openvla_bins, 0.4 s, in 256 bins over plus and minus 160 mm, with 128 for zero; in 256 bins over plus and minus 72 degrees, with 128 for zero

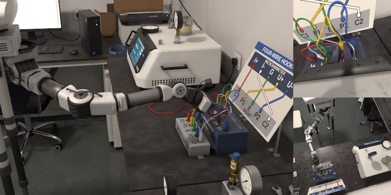R 310 52 1389, 87 37 33, 16 42 -89, 11. Camera 804, -1 -91 -42

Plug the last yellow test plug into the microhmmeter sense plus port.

126 138 140 127 128 127 0
